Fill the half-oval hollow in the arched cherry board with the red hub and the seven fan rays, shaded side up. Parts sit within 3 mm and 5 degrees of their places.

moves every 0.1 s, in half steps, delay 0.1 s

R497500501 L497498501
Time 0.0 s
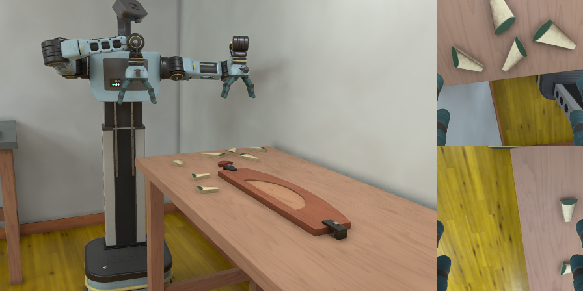C513 R421547650500600500595500531112t519434631i519566631m481566631r481434631e346504646 L523545704500600500405500469112t519566631i519434631m481434631r481566631e513522773

B501497503
B502491510
R495498501 B505481521
B508471532
R491498499 B511462542
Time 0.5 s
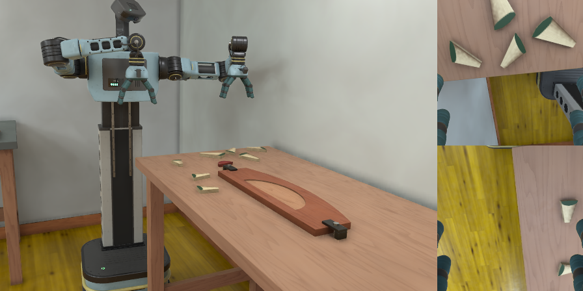C513 R421547649500600500593500536112t519434631i519566631m481566631r481434631e345504640 L519545708500600500407500464112t519566631i519434631m481434631r481566631e505522775

B514455551
B516449559
L499500502 B518443565
B520438570
B522435573
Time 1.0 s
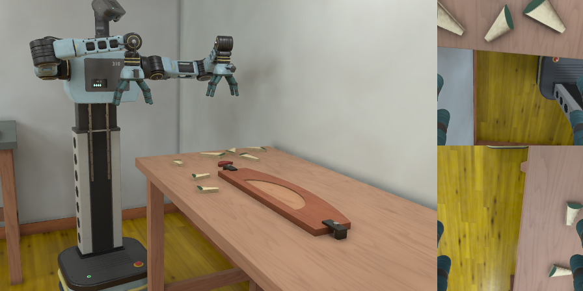C513 R419547641500600500585500553112t519434631i519566631m481566631r481434631e346504621 L504545719500600500415500447112t519566631i519434631m481434631r481566631e481522782

B522434575
B522434575
B521435574
B520438571
B519442567
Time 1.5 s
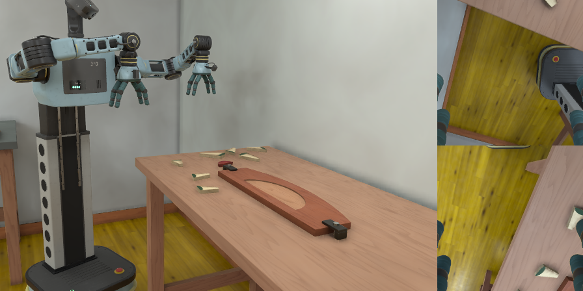C513 R418547630500600500567500575112t519434631i519566631m481566631r481434631e354504591 L479545728500600500433500425112t519566631i519434631m481434631r481566631e440522782

B517447561
B515453554
B512460545
B509468535
B506477525
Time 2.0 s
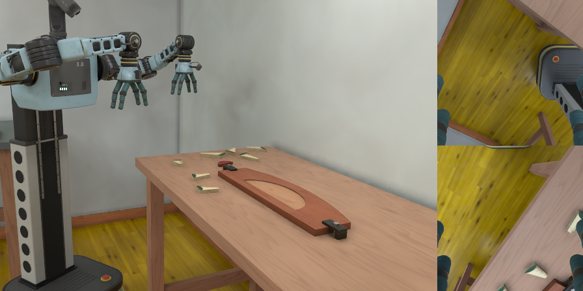C513 R421547622500600500550500586112t519434631i519566631m481566631r481434631e367504570 L460545730500600500450500414112t519566631i519434631m481434631r481566631e409522775

B504487515
hold
B503497504
B508492507
B514486513
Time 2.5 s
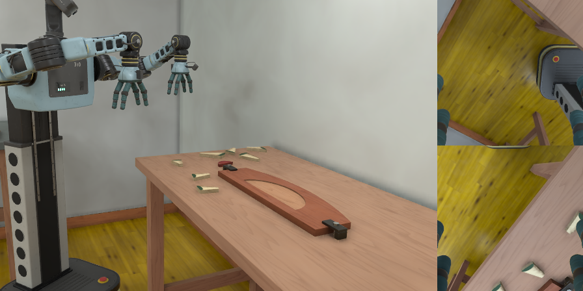C513 R422547621500600499546501589112t519434631i519566631m481566631r481434631e372504564 L456545731500600500454500411112t519566631i519434631m481434631r481566631e402522771

B519482517
B524477522
B529473526
B533469531
B537465534
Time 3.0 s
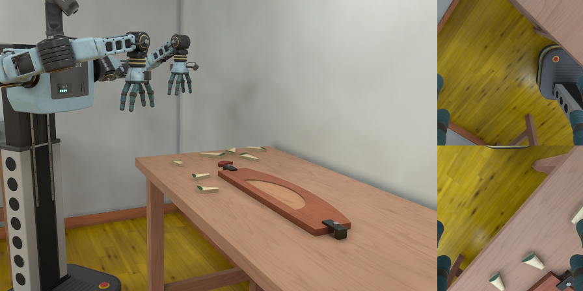C513 R431547612500600500540500592112t519434631i519566631m481566631r481434631e382505554 L457545724500600500460500408112t519566631i519434631m481434631r481566631e400522763

B541462537
B544459540
B547457543
B550455546
B552453547
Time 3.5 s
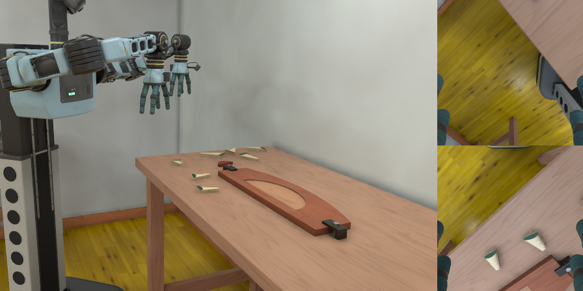C513 R449547598500600500526500597112t519434631i519566631m481566631r481434631e409504534 L458545712500600500474500403112t519566631i519434631m481434631r481566631e396522744

B553451548
B554451549
B555451550
B555451550
B554451549
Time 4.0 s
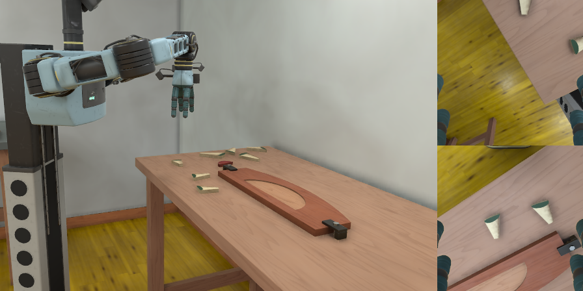C513 R475547585500600500508500600112t519434631i519566631m481566631r481434631e446504515 L463545699500600500492500400112t519566631i519434631m481434631r481566631e396522719

B553452548
B551453547
B549455545
B547457542
B544460539
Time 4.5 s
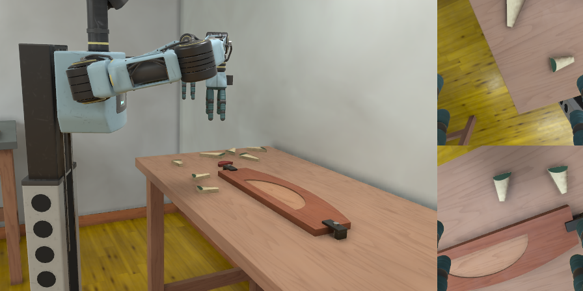C513 R501547577500600500490500600112t519434631i519566631m481566631r481434631e485504503 L469545688500600500510500400112t519566631i519434631m481434631r481566631e400522695

B540463536
B536467533
B531470530
B527474525
B522478521
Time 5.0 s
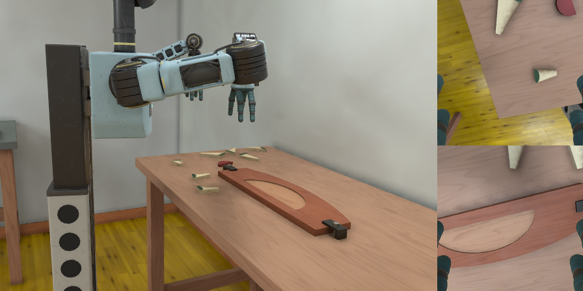C513 R520547574500600500478500597112t519434631i519566631m481566631r481434631e515504499 L475545680499600500522500403112t519566631i519434631m481434631r481566631e406522678

B518483516
B512488512
B507493507
hold
hold
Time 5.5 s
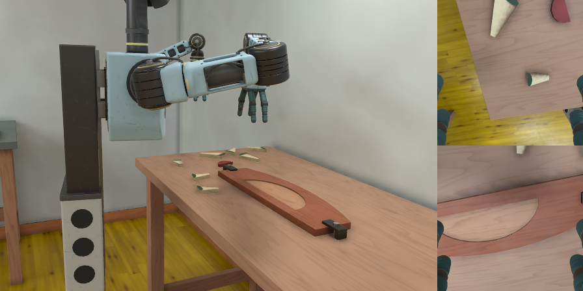C513 R528547574500600500473500596112t519434631i519566631m481566631r481434631e528504498 L478545677499600500527500404112t519566631i519434631m481434631r481566631e409522671

hold
hold
hold
hold
hold
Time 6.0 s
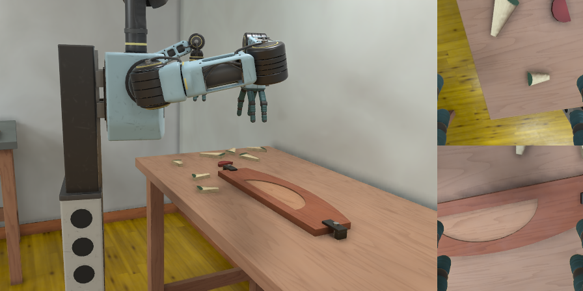C513 R527547574500600500473500596112t519434631i519566631m481566631r481434631e528504498 L478545677499600500527500404112t519566631i519434631m481434631r481566631e409522671

hold
hold
Lt500503499i500497499m500497499r500503499
Lt500511495i500489495m500489495r500511495
Lt500521488i500479488m500479488r500521488
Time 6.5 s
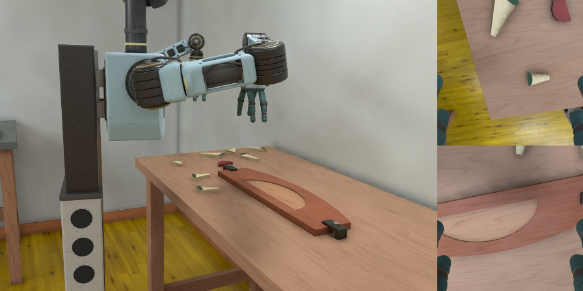C513 R527547574500600500473500596112t519434631i519566631m481566631r481434631e528504498 L477545678500600500527500404112t519568630i519433631m481433631r481567631e409522671

Lt500523484i500476484m500476484r500524484
Lt500517487i500481486m500481486r500519486
hold
hold
hold
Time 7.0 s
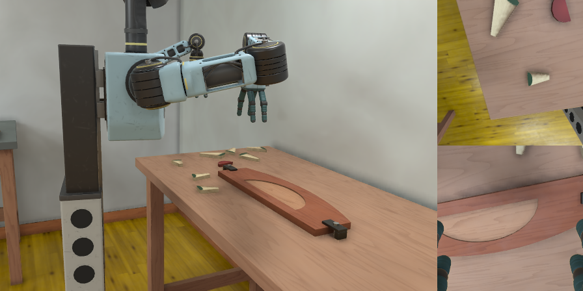C513 R527547574500600500473500596112t519434631i519566631m481566631r481434631e528504498 L477545677500600500527500404112t519594613i519405613m481405613r481594613e409522671

hold
L499500497
L502502497500498500500
L505506499500494500500
L510512499501492498500
L514520499501488498500e509506501
L520528498501484498500e511510502
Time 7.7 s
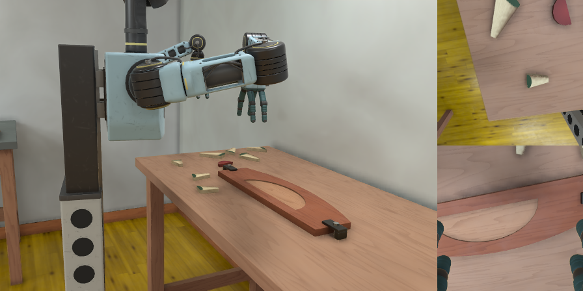C513 R527547574500600500473500596112t519434631i519566631m481566631r481434631e528504498 L479546678500600500530500404112t519594613i519405613m481405613r481594613e409522671

L524534498501480498500e515510502
L531538500502476497500e515510502
L533544499502472497500e517508503
L536548498505470496500e520508502
L538552499505468496500e521508503
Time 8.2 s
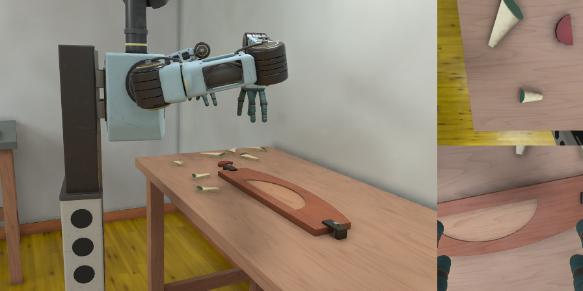C513 R527547574500600500473500596112t519434631i519566631m481566631r481434631e528505498 L485554678501600501544500410112t519594613i519405613m481405613r481594613e412524672

L539556500508468495500e521508503
L538558502508466495500e521508503
L536560503508464495500e521506503
L535560505510464495500e521504503
L532562505511462493500e517502503
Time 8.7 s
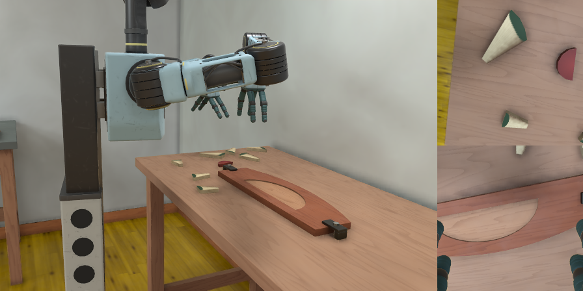C513 R527547574500600500473500596112t519434631i519566631m481566631r481434631e528504498 L493567679502600506566504425112t519594613i519405613m481405613r481594613e417525673

L529562510514462492500e517500503
L523560512514462492500e517498503
L518558516514464492500e517496503
L513558517514464492500e512496503
L506556520515466490500e511496502
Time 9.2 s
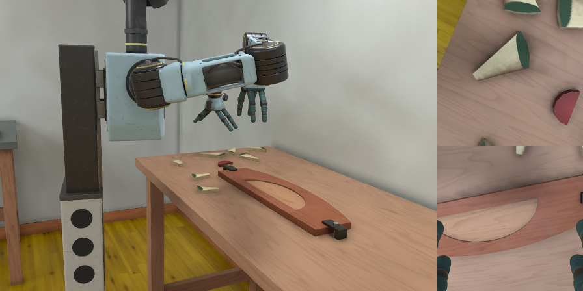C513 R527547574500600500473500596112t519434631i519566631m481566631r481434631e528504498 L498579682503599516582506444112t519594613i519405613m481405613r481594613e420525673

L501554522515466490500e505494503
L498550522513468489500e505494503
L494546522512470491500e504494505
L491544523510474492500e502496501
L488540521510476492500e499498502
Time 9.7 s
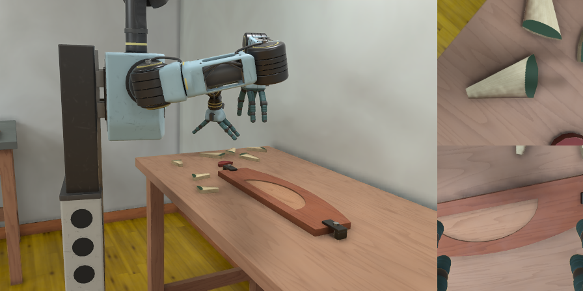C513 R527547574500600500473500596112t519434631i519566631m481566631r481434631e528504498 L499590688505596527594505466112t519594613i519405613m481405613r481594613e421523673

L487536518510478492500e499498502
L488530516509480494500e499500502
L489524514507484492500e499500502
L488520512506486494500e499500502
L490516508503490495500e499500502
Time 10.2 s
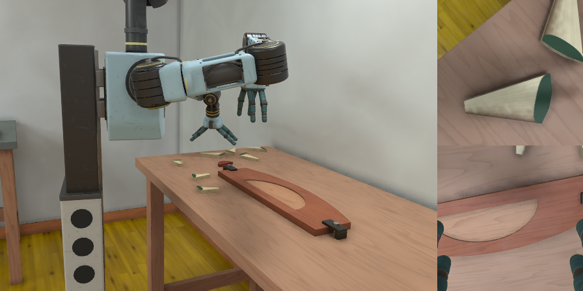C513 R527547574500600500473500596112t519434631i519566631m481566631r481434631e528504498 L497596691506595532598501479112t519594613i519405613m481405613r481594613e420523673

L492512505502492497500e501500503
L495506501e502500501
hold
hold
hold
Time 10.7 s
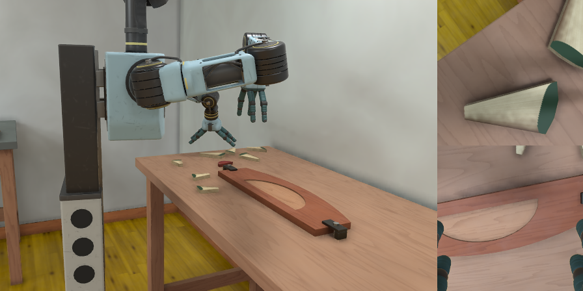C513 R527547574500600500473500596112t519434631i519566631m481566631r481434631e528504498 L496598693506594533599500483112t519594613i519405613m481405613r481594613e420523673

hold
hold
hold
L498496496
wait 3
R496502500500502500500t500503500i500497500m500497500r500503500 Lt500496503i500504503m500504503r500496503
R491506504499506502500t500512500i500488500m500488500r500512500 Lt500487509i500514509m500514509r500487509
R480518514500518504500 Lt500487508i500513508m500513508r500487508
R465532528500532507500t500511500i500489500m500489500r500511500 L498498496t500488507i500511506m500511506r500489506
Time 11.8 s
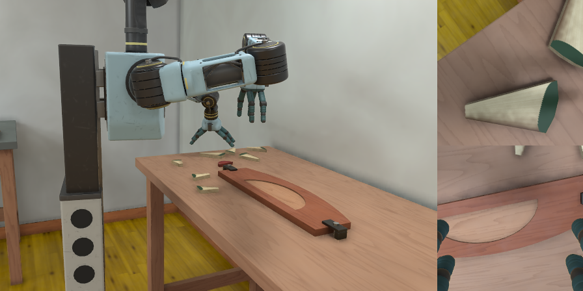C513 R526548575499600499477500597096t519444631i519557632m481557632r481443632e528505499 L496598692506594533599500483112t519584621i519415620m481415620r481585620e420523673

R447552545500548512500t500504500i500497500m500497500r500503500 Lt500489507i500511507m500511507r500490506
R432570559500562516500t500508501i500488501m500488501r500512501 L498498496502500501500t500488508i500511507m500511507r500489507
R419582568500574519500t500504500i500497500m500497500r500503500 Lt500498501i500504502m500504502r500495502
R413588574505580519500i500497499m500497499r500503499e491540558 Lt500488504i500519507m500519507r500480508
R411590577507584519500t500504500i500493500m500493500r500507500 Lt500497502i500504503m500504503r500496503
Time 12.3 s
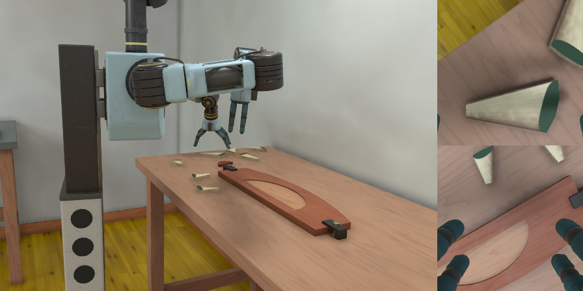C513 R515560585490600501513501599079t519452632i519548632m481548632r481452632e528509507 L496598692505594534599500483112t519572627i519427627m481427627r481573626e420523673

R411592577509586520500t500516499i500475498m500475498r500525498 Li500501501m500501501r500499501
R411594575512586519500t500504500i500494500m500494500r500506500 Lt500501500i500498500m500498500r500502500
R413596574513586517500t500494499i500508499m500508499r500493499 Lr500501500
R415598570517584515500i500514500
R420600566518580513500 Lt500501500
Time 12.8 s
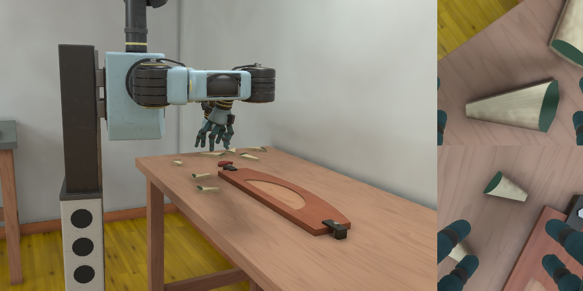C513 R496581603483597517571500570074t519454631i519544631m481544631r481457631e524521520 L496598692505594534599500483112t519568630i519432630m481432630r481569630e420523673

R430592554517568510500t500498500m500504500
R444580543514554508500r500498500e479538531
R460560527511536504500
R477540514508522502500
R488522504
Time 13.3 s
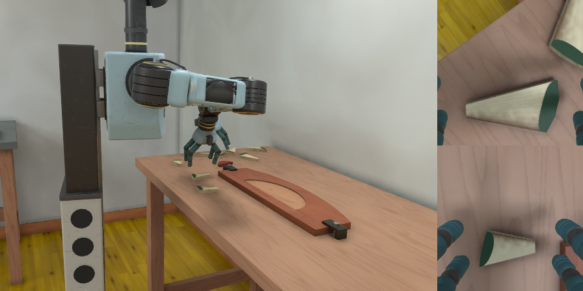C513 R486596612486594530591500541079t519452631i519547631m481548631r481453631e521528525 L496598692505594534599500483112t519569630i519432630m481432630r481569630e420523673

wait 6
R498498496
hold
hold
R499498497
hold
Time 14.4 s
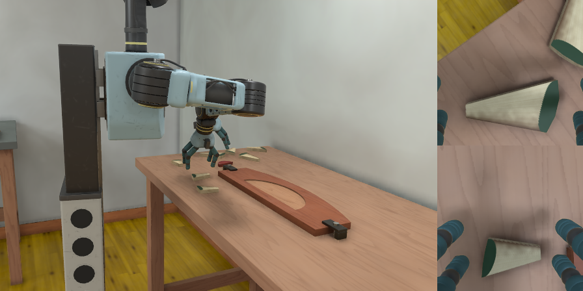C513 R485598613487594532592500539079t519452631i519547631m481548631r481452631e520529526 L496598692505594534599500483112t519569630i519432630m481432630r481569630e420522673

hold
R502510497 L499512497
R502522497500502500500 L500526496
R504534498 L502536497498500499500
R501538498 L502538497
R501534498 L500532496
R499526497 L500524496
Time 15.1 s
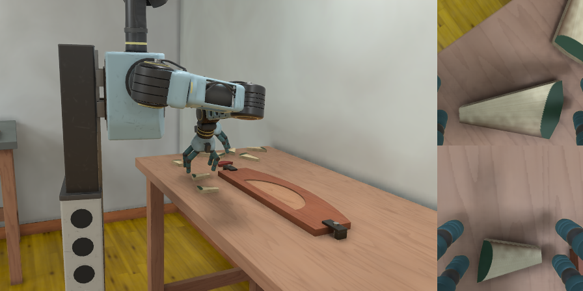C513 R485603613487594531593500538079t519452631i519547631m481548631r481452631e519533526 L496604692506594533599500483112t519569630i519432630m481432630r481569630e422525673

hold
hold
L497500498
hold
hold
R498500499t500505500i500496500m500495500r500505500 Lt500494501i500509501m500509501r500495501
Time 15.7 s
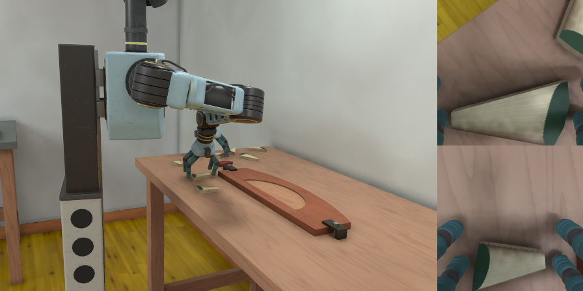C513 R485606613487594532592500538079t519452631i519547631m481548631r481452631e519534526 L496607692506594533599500483112t519569630i519432630m481432630r481569630e422525673

L497496498503502499500
Rt500505500r500505500 Lt500496501i500507501m500507501r500496501
Rt500505500i500496500m500495500r500505500 Lt500498501i500502501m500502501r500497501
Rt500505500i500496500m500495500r500505500 Lt500493502i500509502m500509502r500489503
Rt500503500i500496500 L499496497t500487503i500518503m500518503r500480504
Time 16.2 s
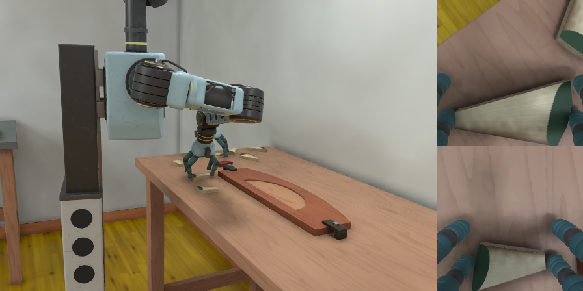C513 R485606613487594532592500538068t519459631i519543631m481542631r481458631e519534526 L496606692506594534598500482106t519562631i519441631m481440631r481564631e422525673

R499492497i500498500 L499490497t500482503i500527502m500529503r500470504
R499482497t500505500i500493500m500492500r500509500 L499482497t500485501i500523501
R499468497t500509499i500487499m500485499r500515499 L498468496t500509497i500485497m500499499r500498499
R499458497t500499500i500499500m500498500r500501500 L499458495500498500500t500514497m500498499
R502450492e509470496 L502450489500496500500r500497499
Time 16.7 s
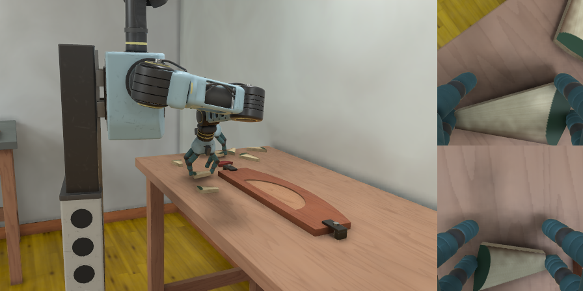C513 R486602613487594532593500538050t519466631i519533631m481540631r481461631e520532526 L496602692506594534598500482088t519555632i519450633m481440631r481561631e421524673

R512448484500502500500i500506500m500498500 L506448478500490500500
R534452467500506500500 L514452454500476500500
R557460448500512500500m500497500r500502500 L522460425500462500500m500503501r500497501
R583474424500518500500m500496499r500503500 L533472391499446502500
R602486408499522502500 L541484366499432502500r500496501
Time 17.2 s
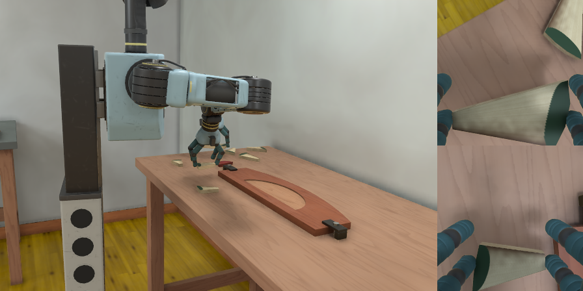C513 R492594607489594532594500534061t519461631i519539631m481541631r481459631e523527521 L498594684502594534600499497102t519559631i519441631m481438630r481561630e422524674

R614494396499524502500e533486380 L546494350499424502500m500504501e618556487
R620498390500524500500m500496500r500504500e524488379 L547498341500420500500r500496502
R621500389500526500500e515484374 L547498337500418500500m500505501r500496502
R621500389498526499500 L548498335500418500500e637540452
R621500389498526499500m500495500r500505500 L549498333500416500500m500505501e636516444
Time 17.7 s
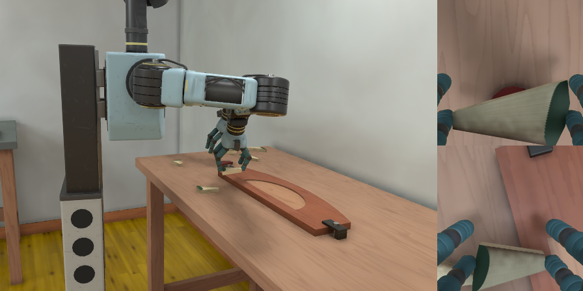C513 R518593585494594535599500516061t519461631i519539631m481540631r481459631e530524492 L509593650482594529585500553102t519559631i519441631m481439630r481561631e450537669

R624500388498526499500 L549498333500416500500r500495501e636490437
R622502387500526500500 L552498333500416500500m500505501r500494501e631472430
R622500387500526500500r500506499 L552498333500416500500m500506502e621464424
R622500387498526499500 L554498334498416499500e607478415
R623500390498526499500 L553500336498416499500e593496409
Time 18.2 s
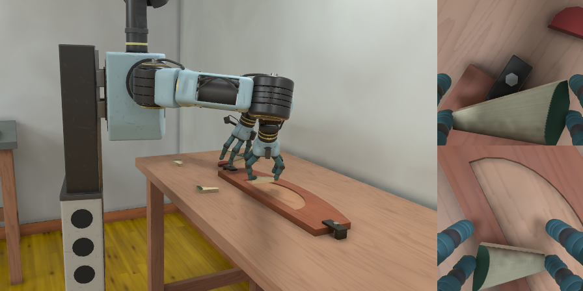C513 R541593564500594535600501500061t519461631i519539631m481540631r481460631e528522474 L518593620470594517547499588102t519559631i519441631m481439630r481560631e471534658

R619500392498526499500m500494500r500506500 L553506338498418499500r500494502
R613500398498524499500 L551512346498422499500m500507502
R596500411498522499500 L544516365497434498500r500493502
R576498429498518499500 L535520392497446498500m500507502
R550498453m500493500r500507500 L523518427497464498500
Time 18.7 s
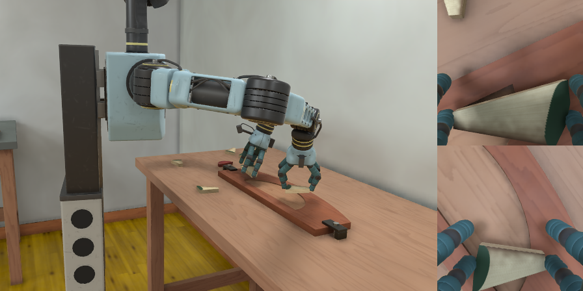C513 R564593544505594534599501483061t519461631i519539631m481540631r481460631e523523461 L528595589465594500496499600102t519559631i519441631m481440631r481560631e487536639

R528498473 L513514459498478496500
L506508483m500508502r500492502
R504498498500502500500
L500502500498498499500
Rm500492500r500508500
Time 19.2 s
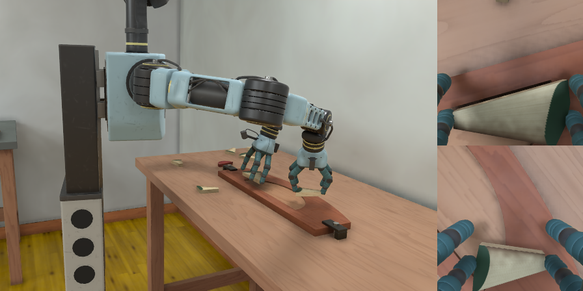C513 R569593539506594534598501479061t519461631i519539631m481540631r481460631e522523460 L531597581467594495483500599102t519559631i519441631m481440631r481560631e490538632

hold
Lm500509501r500491501
hold
L496498502
R495498504m500491500 L495498504m500509502r500491502
hold
Rr500509500 Lr500490502
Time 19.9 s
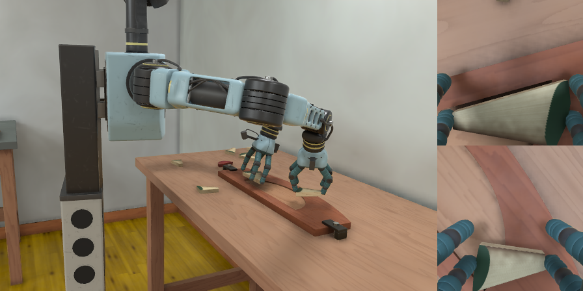C513 R569593539507594534598501479061t519461631i519539631m481540631r481460631e522523460 L531598581467594494483500598102t519559631i519441631m481440630r481560630e490538633

hold
Lr500490503
Lm500510503
Rr500509499 Lr500490503
Rm500491499 L499504502499500502500
L501510503499500506500
Rm500490499r500510499 L503516499498500508500m500511502r500489502
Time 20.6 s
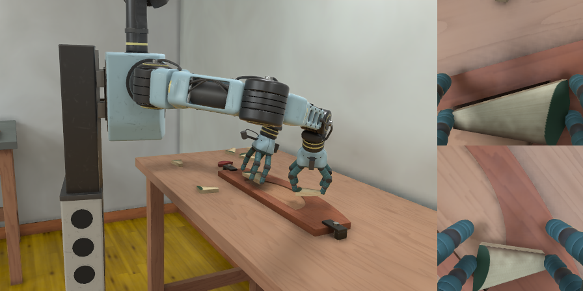C513 R569593539507594534598501479061t519461631i519539631m481540631r481460631e522523460 L531598581466594494482500598102t519559631i519441631m481440631r481560631e490538633

L503516495
L503514490
L504508486
L502506489
L500506493
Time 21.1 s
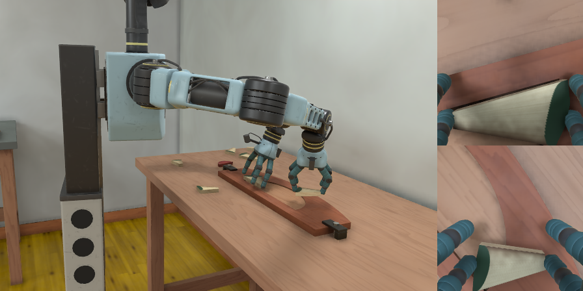C513 R569593539507594534598501479061t519461631i519539631m481540631r481461631e522523460 L532601580463593493482500598102t519559631i519441631m481440631r481560631e491539629

L497506498m500511502
Rm500489499
L496502502m500512502r500488502
L495502504
Rr500511499
hold
